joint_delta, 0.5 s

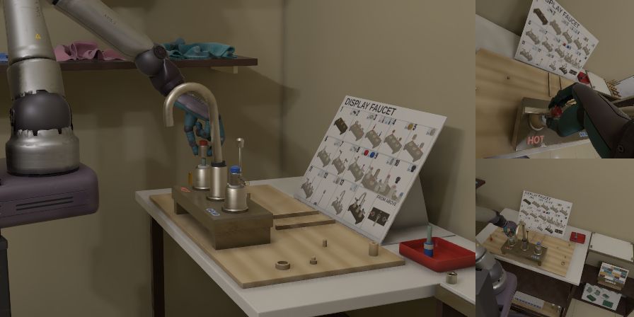R joints -84 27 -79 127 -2 21 51, 443 21 168, 0 0 -100, 79 -61 0, 16, tips 15 30 124, 24 61 125, 6 62 125, -9 40 60, -21 40 54. Torso joints 711. Base. Camera -380 -1370 479, 54 82 -20, 84 -55 0

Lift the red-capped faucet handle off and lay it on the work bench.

R703583698354576506479484t502527489i498487495m500486494r499501497l500501497 B500500500
